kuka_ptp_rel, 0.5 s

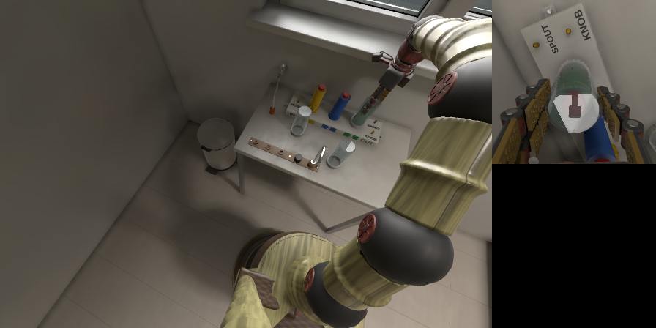R joints 7 26 20 68 0 65 110, 712 -87 876, 0 -1 -100, -89 46 0, 56. Torso joints 31. Base. Camera 36 209 1500, 41 13 -90, 31 -95 0

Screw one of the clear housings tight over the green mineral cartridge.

PTP_REL {A1 0.00, A2 -0.56, A3 0.25, A4 0.57, A5 -0.08, A6 -0.65, A7 0.34}
GRIP(67.5)
